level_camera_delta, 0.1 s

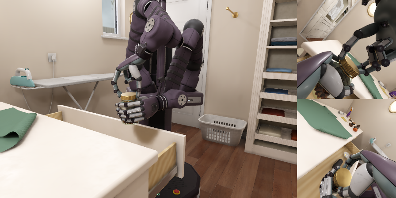R -72 148 730, 1 100 5, -93 -1 38, 52, tips 11 8 140, 26 74 141, 9 76 141, -10 37 57, -23 36 52. L -110 196 738, -99 11 8, 8 1 100, 17, tips 14 -17 138, 21 -54 137, 2 -45 139, -12 -54 134, -30 -70 120. Camera 1134, 0 22 97, 100 -1 0

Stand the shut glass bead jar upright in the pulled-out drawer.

R500500503502522502485t508542489i495476493m498474490r500500500l500500500 L501501497501499498485t503470493i498518493m503514493r501502499l500503499
